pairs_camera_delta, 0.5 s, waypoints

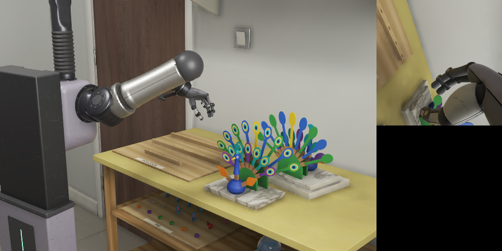R 63 -36 1796, 40 92 -6, 75 -29 60, 31, tips 13 17 104, 20 61 105, 5 61 106, -8 34 55. Base. Camera 660, -1 -96 -27

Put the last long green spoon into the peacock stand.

position x=-4 y=-13 z=+6 rotation rx=+1.1 ry=-0.5 rz=+0.9 grip=-1 thumb thumb_x=+0 thumb_y=+0 thumb_z=+0 index index_x=+0 index_y=+0 index_z=-1 middle middle_x=+0 middle_y=+0 middle_z=+0 ring ring_x=+0 ring_y=+0 ring_z=+0 | base forward=+0 left=+0 turn_left=+0.0
